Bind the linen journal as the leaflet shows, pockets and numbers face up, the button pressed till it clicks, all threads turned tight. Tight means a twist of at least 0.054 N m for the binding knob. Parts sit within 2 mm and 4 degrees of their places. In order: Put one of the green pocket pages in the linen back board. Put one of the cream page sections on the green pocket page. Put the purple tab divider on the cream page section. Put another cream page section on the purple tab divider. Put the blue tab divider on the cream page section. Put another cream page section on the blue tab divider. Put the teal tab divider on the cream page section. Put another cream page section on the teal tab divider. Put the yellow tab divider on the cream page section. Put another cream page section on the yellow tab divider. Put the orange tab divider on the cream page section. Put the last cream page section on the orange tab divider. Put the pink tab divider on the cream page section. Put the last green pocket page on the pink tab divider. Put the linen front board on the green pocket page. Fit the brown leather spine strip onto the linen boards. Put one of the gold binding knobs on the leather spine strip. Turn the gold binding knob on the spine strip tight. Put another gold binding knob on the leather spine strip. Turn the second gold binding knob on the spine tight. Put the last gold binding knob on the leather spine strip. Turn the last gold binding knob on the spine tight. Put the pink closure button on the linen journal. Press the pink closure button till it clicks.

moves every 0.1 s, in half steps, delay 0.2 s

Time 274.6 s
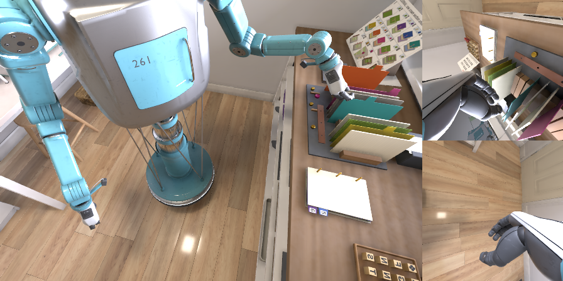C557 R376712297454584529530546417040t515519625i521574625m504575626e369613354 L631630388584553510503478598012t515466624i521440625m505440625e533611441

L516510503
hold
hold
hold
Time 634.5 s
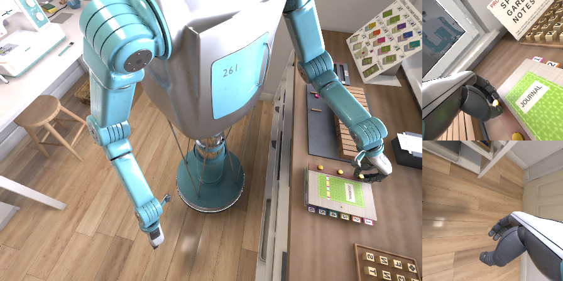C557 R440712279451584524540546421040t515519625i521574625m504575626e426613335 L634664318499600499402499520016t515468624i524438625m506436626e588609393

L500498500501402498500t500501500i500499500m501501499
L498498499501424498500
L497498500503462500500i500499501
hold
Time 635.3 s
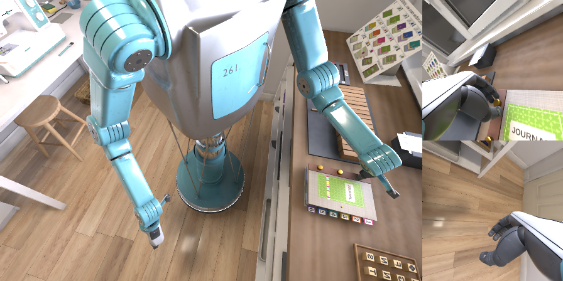C557 R440712280451584524540546421040t515519625i521574625m504575626e426613335 L634664318500600500413500451018t515469624i524437626m507437625e582602371

L502500501500494500500
Lt500496500i500501500m500504500
L500500497500506500500t500501500i500501500m499500500
L498500499500540500500t501496499i499502499m500501499e508528548
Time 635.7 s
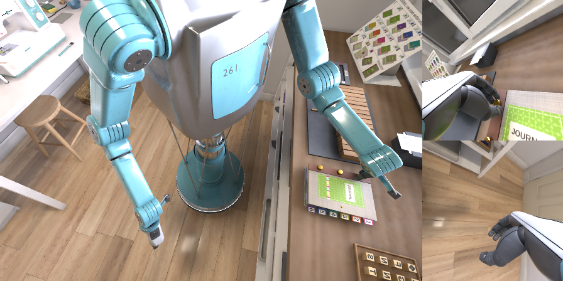C557 R440712279451584524540546421040t515519625i521574625m504575626e426613335 L634664318500600500414500449013t515467624i524440625m507439625e582601370

L500500500500576500500t501493498i499505499m500503499
L499502502500594500500i499504499
L499500502500598500500t500492498i499504499m500504499
L499500502500598500500t500492497i499504498m500504498e542508594
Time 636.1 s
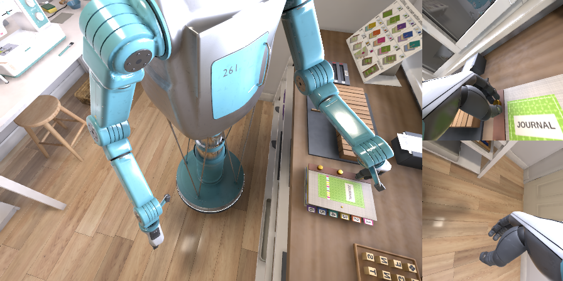C557 R440712279451584524540546421040t515519625i521574625m504575626e426613334 L634664318500600500401500484011t515466624i524440625m506439625e583606380

L500500500499596502500t500491497i499505498
L500500500500596503500m500505498
L500500500499596502500t500492498
L500500500499594502500
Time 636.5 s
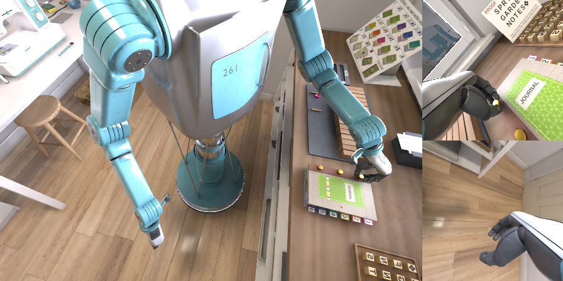C557 R440712279451584524540546421040t515519625i521574625m504575626e426613334 L634664318500600501416500554011t515465624i524440625m506439625e591609400

L502500501499588502500t501493498i500504499m500504498
L502500501499560502500t500497499i500501500m500502499
L500500500499526502500t500500499i500499500m500499500
L498500499500482503500t500501500i499498500
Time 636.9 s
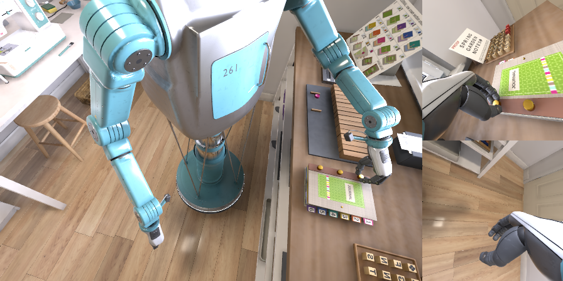C557 R440712279451584524540546421040t515519625i521574625m504575626e426613334 L634664318501600500470500595011t515466624i524441625m507440625e604599407

L498500499502442501500t500501500i500498500m500498500
L498500499500418500500
L500500500498406499500i500499500m500499500
L502500501501400498500
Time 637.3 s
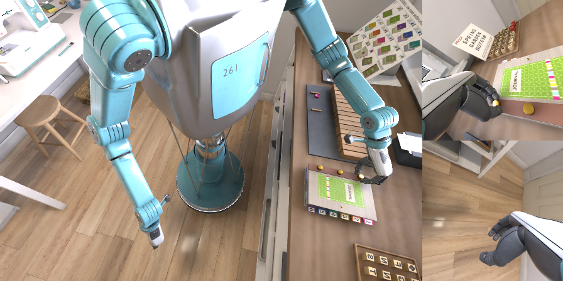C557 R440712279451584524540546421040t515519625i521574625m504575626e426613334 L634664318499600501448499585015t515468624i524439625m507437625e602601407

L501500498501400498500e446524433
L501500498501400498500
L503498500501400498500
L500498500501400498500
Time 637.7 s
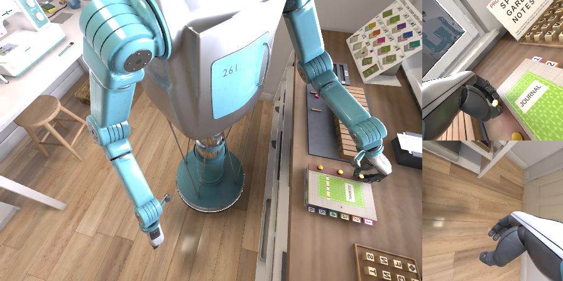C557 R440712279451584524540546421040t515519625i521574625m504575626e426613335 L634664318499600500404499530016t515468624i523438625m507437625e590609398

L500500500501400498500
L498500499503422497500t500496500i500504500m500505500
L497498500503456497500
Li500504500m499500500
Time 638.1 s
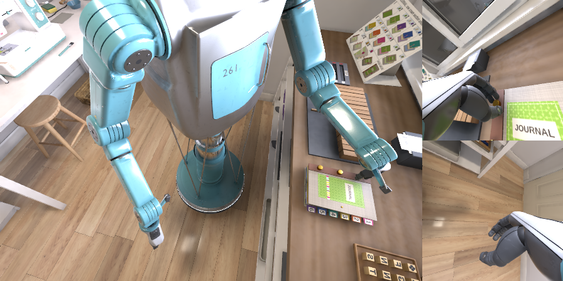C557 R440712279451584524540546421040t515519625i521574625m504575626e426613335 L634664318499600499409499459016t515468624i523438625m507437625e582605377

Lt500498499i500501499m500502498
L500500500500522500500t501494498i499502499m500503498
L500500500500560500500e511540571
L500498503500588500500i499503499
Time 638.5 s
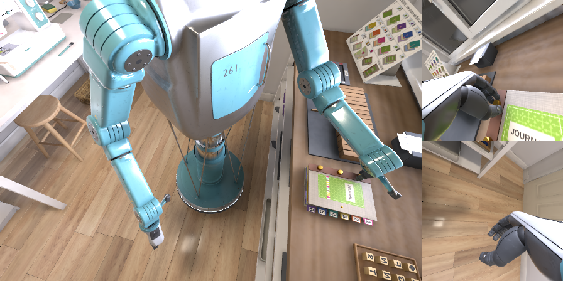C557 R440712279451584524540546421040t515519625i521574625m504575626e426613335 L634664318500600500413500450012t515466624i524440625m506438625e582601370

L499500502500596500500t500494498i500504499m500503499
L500500500500598500500t500492498m500504499
L500498500500598500500e547498588
L500498503500598500500t500491497i499504498
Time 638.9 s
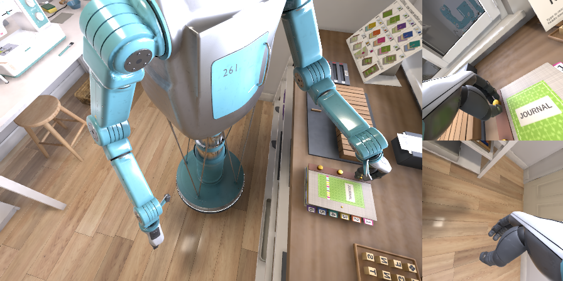C557 R440712280451584524540546421040t515519625i521574625m504575626e426613334 L634664318500600500401500511011t516466624i524440625m507439625e585609388

L502500501499598502500
L500500500499596502500
L500498500499592502500
L503498500499576502500t500495499i499502500m500503499
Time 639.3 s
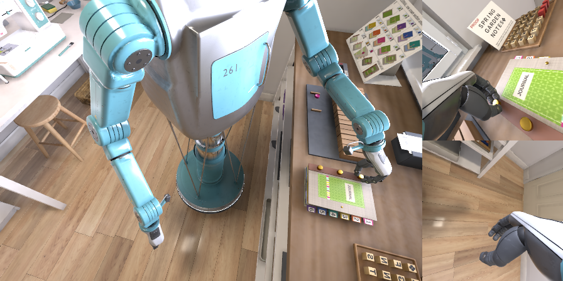C557 R440712279451584524540546421040t515519625i521574625m504575626e426613334 L634664318501600501441500580010t515465624i524440625m507439625e599604406

L503498500499544502500t501499500i500501500m500501500
L500498500499504502500t500501500i500499500m500499500
L498500499500460503500t500501500i500498500m500498500
L498500499500428500500
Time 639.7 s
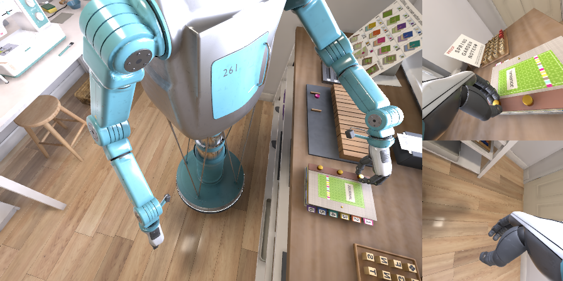C557 R440712279451584524540546421040t515519625i521574625m504575626e426613334 L634664318500600500472500596012t515466624i524440625m507439626e605599407

L498500499500410500500i500499500
L501500498500404500500i500501500
L503500500500400497500
L502500501500400497500e449518427
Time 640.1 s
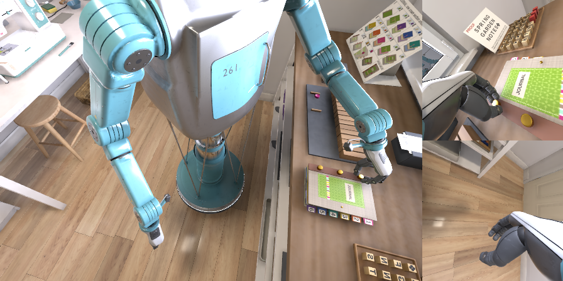C557 R440712279451584524540546421040t515519625i521574625m504575626e426613334 L634664318499600500427499569015t515467624i524438625m507436626e598605406

L500498500501400498500
L501498498501400498500
L501500498501400498500
L500500500503408497500t500498500i500502500m500503500
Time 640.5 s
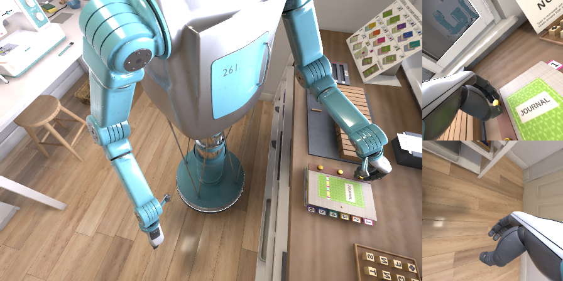C557 R440712280451584524540546421040t515519625i521574625m504575626e426613334 L634664318499600499400499502015t515467624i524439625m507437625e587609391

L497498500503438497500t500501500i500504500m500505500
L497498500501472498500m500505500
Lt500498500i500501500m500502499
L500500500502506501500t501493499i499502499m499503498
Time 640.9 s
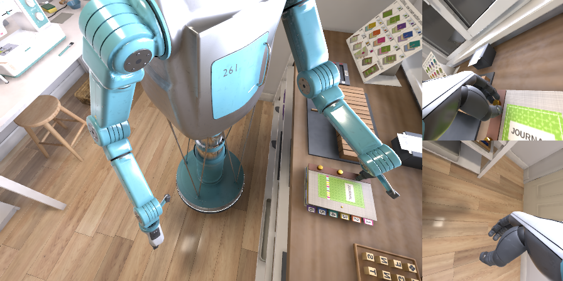C557 R440712279451584524540546421040t515519625i521574625m504575626e426613334 L634664318500600499414500450013t515467624i524440626m507438626e582601371

L500500500502540501500t501489497i499503498m499504497
L499500502500576500500i499504498e516550591
L499500502498594499500t500490497i499505498m500506497
L500500503500598500500m500506498
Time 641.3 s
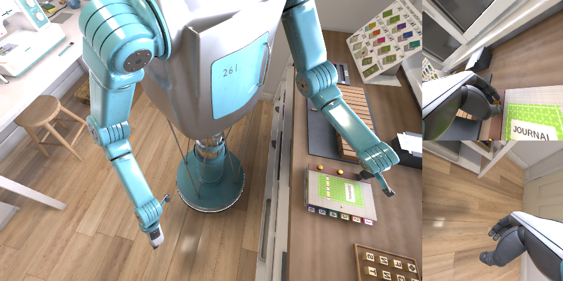C557 R440712279451584524540546421040t515519625i521574625m504575626e426613334 L634664318499600500406499467011t516465624i524441625m506439625e582603374

L500498503500598500500
L499498502500598500500e550490585
L502500501500596500500
L502500501499596502500
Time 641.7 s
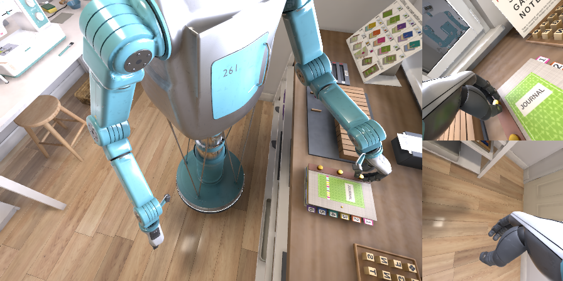C557 R440712279451584524540546421040t515519625i521574625m504575626e426613334 L634664318500600501411500546010t516465624i524441625m506439625e591609400

L502498501499594502500
L502500501499588502500t499493498i499505499m500505498
L503498500499560502500t500497499i500502499m500502499
L503498500499526502500t501500500i500499500m500499500
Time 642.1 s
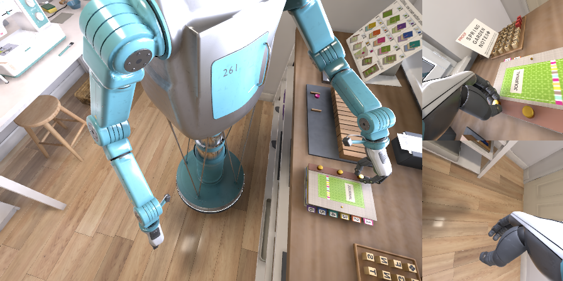C557 R440712279451584524540546421040t515519625i521574625m504575626e426613334 L634664318501600501455499589010t516465624i524441625m506439625e600603407

L500500500499482502500t500501500i500498500
L500500500499442502500t500501500i500498500m500498500
L500498497500418500500t500501500i500498500
L501498498500406500500m500499500
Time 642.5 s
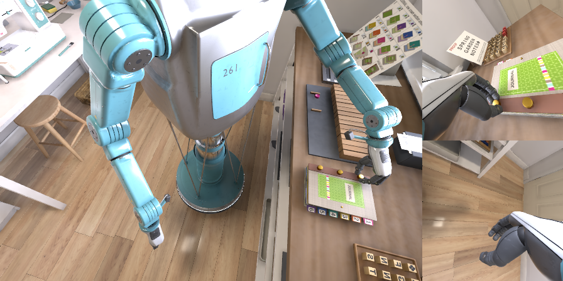C557 R440712279451584524540546421040t515519625i521574625m504575626e426613334 L634664318500600500461500592013t516467624i524439625m506438626e604599408

L501500498500400500500
L501500498501400498500i500501500e446526433
L501500498501400498500t500501500i500501500
L503498500500400497500
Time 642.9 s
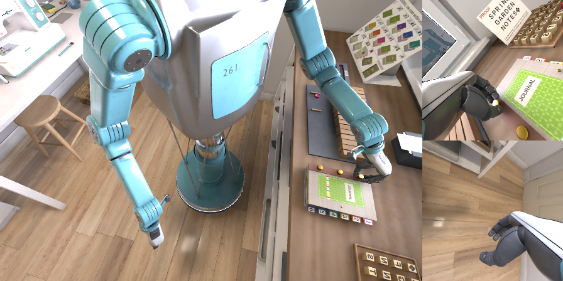C557 R440712280451584524540546421040t515519625i521574625m504575626e426613335 L634664318499600500408499538015t516467624i524438625m506436626e590609398

L500498500503400497500
L501498498503402497500
L498498499501424498500
L497498500501462498500
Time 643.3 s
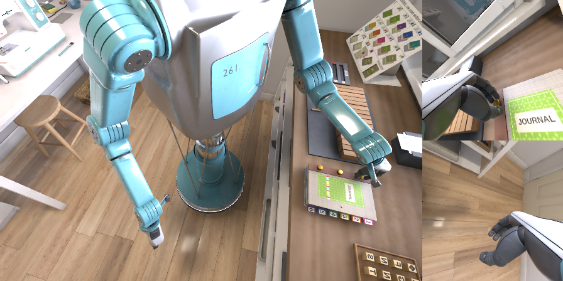C557 R440712279451584524540546421040t515519625i521574625m504575626e426613335 L634664318499600499403499475016t516468624i524439625m506436626e584608383

Li500499500
hold
hold
L501500498500496500500t500495500i500504500m500506499
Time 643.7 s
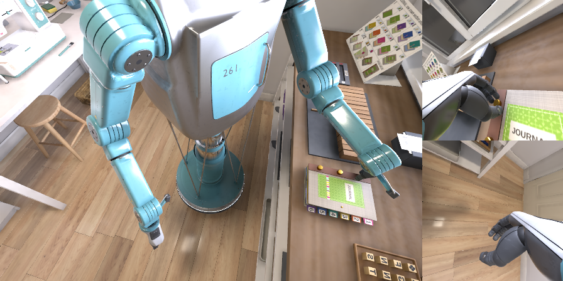C557 R440712280451584524540546421040t515519625i521574625m504575626e426613335 L634664318500600500413500451016t516468624i524438625m506436626e582602371

L501500498500492500500
Lm500505500
L500500500500506500500t500498499i499500500m500500499
L500500500500542500500t501493497i499502499m500502498e508528550
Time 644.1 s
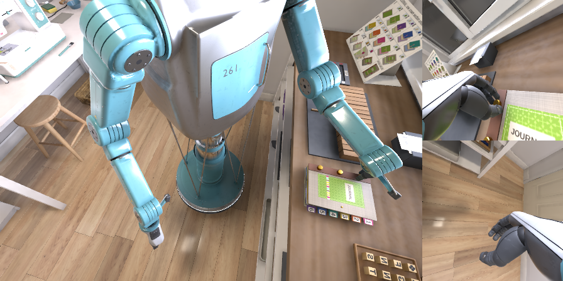C557 R440712279451584524540546421040t515519625i521574625m504575626e426613335 L634664318500600500414500448012t515467625i524440625m506440625e582601370

L500502500500578500500t501490497i499504499m500504498
L499500502500594500500t501490497m500505498
L499500502500598500500
L500500500500598500500i499504498e545508594
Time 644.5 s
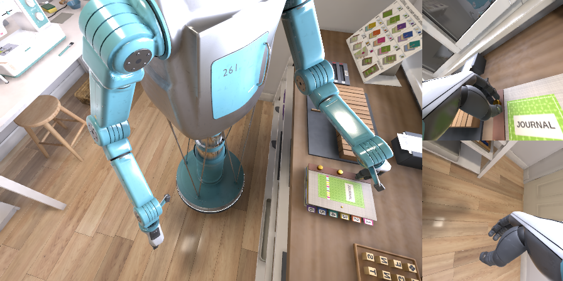C557 R439712279451584524540546421040t515519625i521574625m504575626e426613334 L634664318500600500401500484011t516465624i524440625m506440625e583606380

L500500500499598502500t500491497
L500500500499598502500
L500500500499596502500
L500500500499594502500
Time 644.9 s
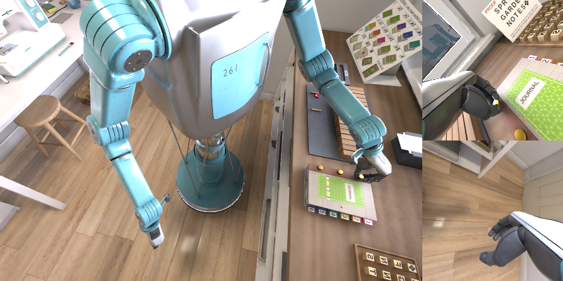C557 R440712280451584524540546421040t515519625i521574625m504575626e426613335 L634664318500600501416500554010t516465624i524440625m506440625e592609400

L500500500499588502500t500492498m500504499
L500498500499562502500t500497499i500501499m500502499
L500498500499528502500t501500500i500499500m500499500
L498500499500482500500t500501500i500498500
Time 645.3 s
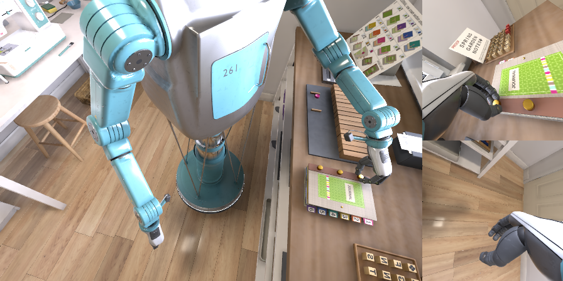C557 R440712279451584524540546421040t515519625i521574625m504575626e426613335 L634664318500600500470500596011t515466624i524440625m506440625e605599407

L498500499502440501500t500501500m500498500
L498500499500416500500i500499500
L500500500500406500500
L503500500498402499500i500501500
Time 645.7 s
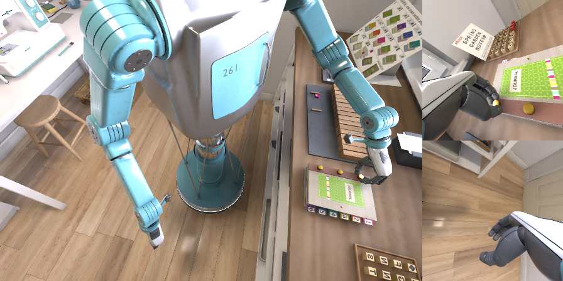C557 R440712279451584524540546421040t515519625i521574625m504575626e426613335 L634664318499600501441499581015t516467624i524438625m506437625e600603406

L501500498500400497500
L500500500501398498500e451510418
L502498501501400498500
L502498501501400498500
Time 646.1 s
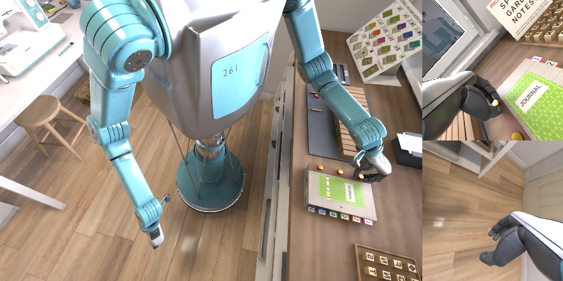C557 R439712279451584524540546421040t515519625i521574625m504575626e426613335 L634664318499600499402499521015t516467624i524439625m506437625e588609393

L500498500501400498500
L498498499503420497500t500496500i500498501m501504500
L497498500503456497500
L499500502501484498500t500496500m500499500
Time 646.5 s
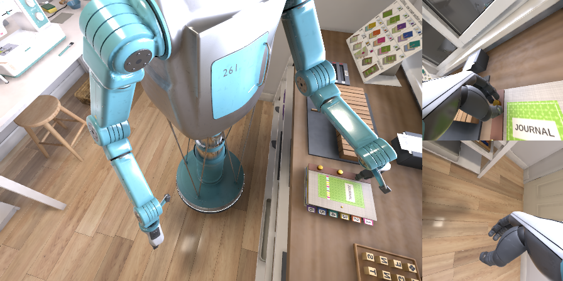C557 R440712279451584524540546421040t515519625i521574625m504575626e426613335 L634664318499600499411499455014t516467624i524438625m506438625e582602373

Lt500498499i500501500m499502499
L502500501500520500500t500495498i500503499m499504498
L502500501500560500500
L500500503500588500500t500496499m500503499e522546600
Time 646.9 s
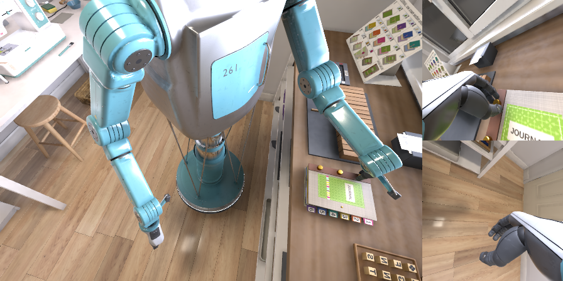C557 R440712279451584524540546421040t515519625i521574625m504575626e426613335 L634664318500600500411500454012t516465624i524438625m506438625e582602372

L500500503500596500500t500495499
L502500501500598500500t500494498m500503499
L500500500500598500500t499492498i499502500
L502500501500598500500i499503499m500504498e555482578
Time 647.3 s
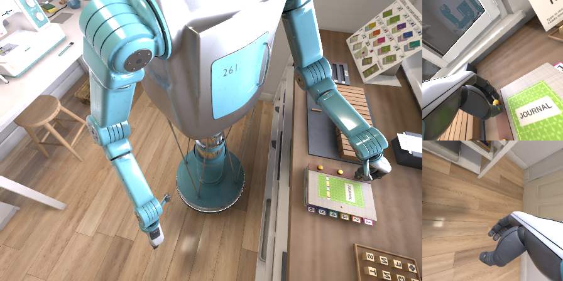C557 R440712280451584524540546421040t515519625i521574625m504575626e426613334 L634664318500600500401500511012t516466624i524439625m506439625e586609388

L502500501499598502500t500491497
L502498501499596502500t500491497m500505498
L500500500499592502500
L503498500499576502500t500495498i500502499m500503499
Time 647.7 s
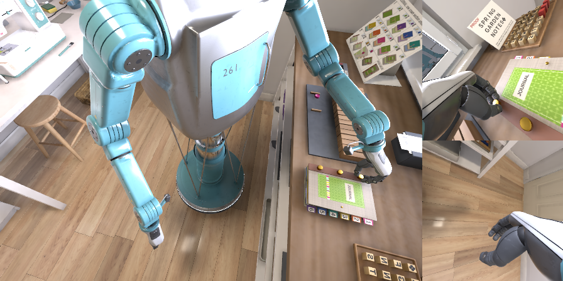C557 R440712280451584524540546421040t515519625i521574625m504575626e426613334 L634664318500600501433499575011t516465624i523439625m506439625e596606404

L503498500497544500500t500499500i500501500m500501500
L501498498499506502500t500501500i500499500m500499500
L498498499500462500500t500501500i500498500m500498500
L498500499500428500500
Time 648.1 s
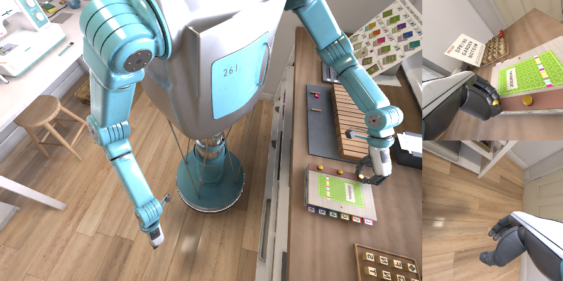C557 R440712279451584524540546421040t515519625i521574625m504575626e426613334 L634664318500600500470500596013t516466624i524439625m506439625e605598407

L501500498500410500500
L501500498500402500500i500501500
L501500498500400497500
L500500500500400497500
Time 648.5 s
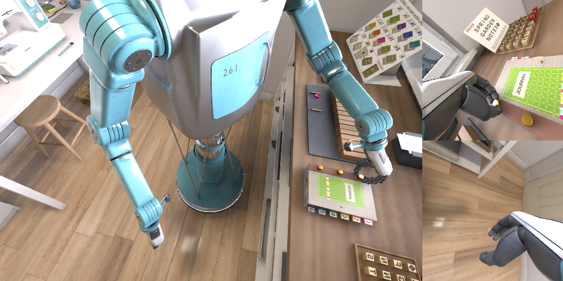C557 R440712279451584524540546421040t515519625i521574625m504575626e426613334 L634664318499600500427499569015t516467624i524438625m506437625e598604406

L500500500501400498500m500501500e456502415
L501498498501402498500
L503498500501402498500
L500498500501406498500t499501500i500500501m501502500
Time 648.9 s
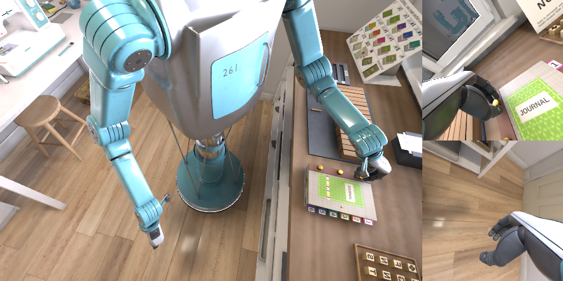C557 R440712279451584524540546421040t515519625i521574625m504575626e426613335 L634664318499600499400499493014t516467624i524439625m506438625e585608386

L498498499503438497500i500503501m501504500
L497498500503472497500m500504500
L499500502i500506500m499500500
L500500500500506500500t500498500i500502499m500502499
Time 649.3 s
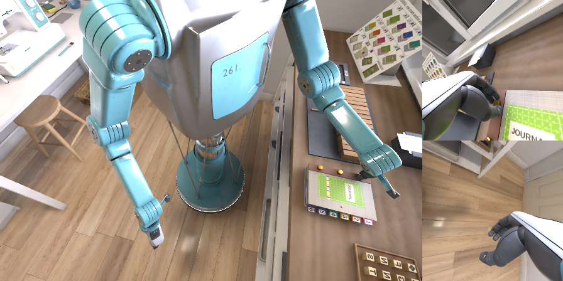C557 R440712279451584524540546421040t515519625i521574625m504575626e426613335 L634664318500600500413500450014t515468624i524439626m507439626e582601372

L500500500502540501500t501494498i499503498m500503498
L499500502500576500500t501493498i499503498m500504498e516546588
L499500502500594500500
L499500502500598500500t500494499i499504499
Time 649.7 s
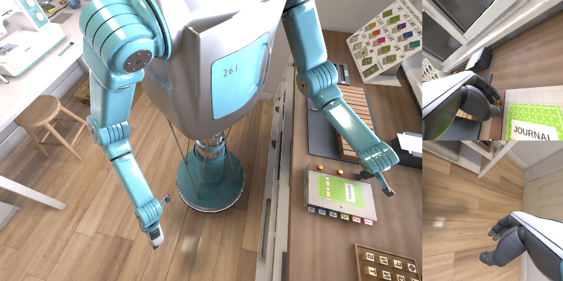C557 R440712279451584524540546421040t515519625i521574625m504575626e426613334 L634664318500600500406500467012t515467624i524441625m506440625e582603374

L499500502500598500500t499493498m500504499
L499500502499598502500t499492498i499505499
L500500500499596502500m500505498e558476571
L502500501499596502500i499506498
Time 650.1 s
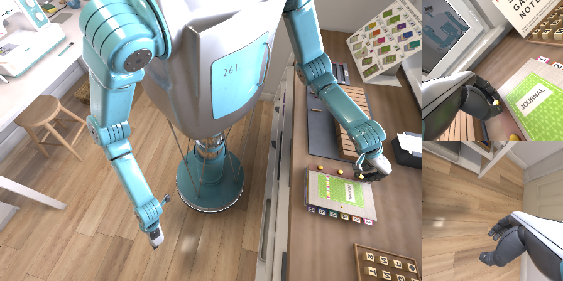C557 R440712279451584524540546421040t515519625i521574625m504575626e426613334 L634664318500600501412500547011t515466624i524441625m506439625e591609399

L502500501499594502500i499505498
L500500503500588503500t501493498i499504498m500505498
L502500501499560502500t500497499i500501499m500502499
L503498500499526502500t499500500i500499500m500499500
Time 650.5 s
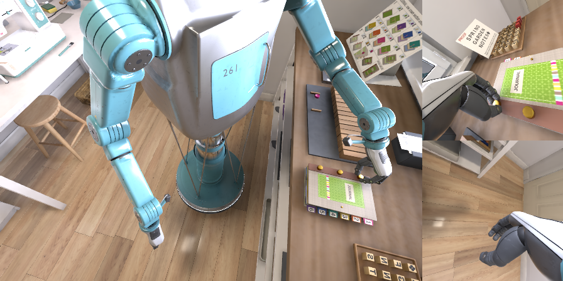C557 R440712279451584524540546421040t515519625i521574625m504575626e426613334 L634664318501600501462499593010t515466624i524441625m506440625e604600407

L500500500499482502500t499501500i500499501
L498500499500442500500t499502500i500498501m500497501
L498500499500418500500m500498500
L501500498500406500500
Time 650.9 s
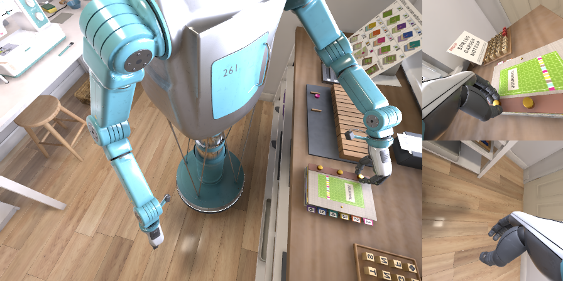C557 R440712279451584524540546421040t515519625i521574625m504575626e426613334 L634664318500600500455500589014t515467624i524439626m506438625e603601408

L503500500500400500500
L503498500500400497500
L501498498501400498500i500498499
L501498498501400498500
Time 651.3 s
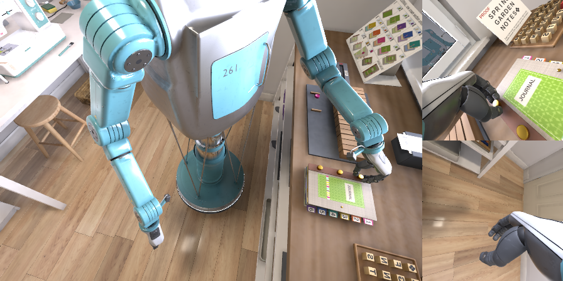C557 R440712279451584524540546421040t515519625i521574625m504575626e426613335 L634664318499600500408499538016t515469624i524438626m506437625e591609398

L501500498501400498500e469476399
L501500498501400498500t500501500
L500498500503422497500
L497496500503462497500
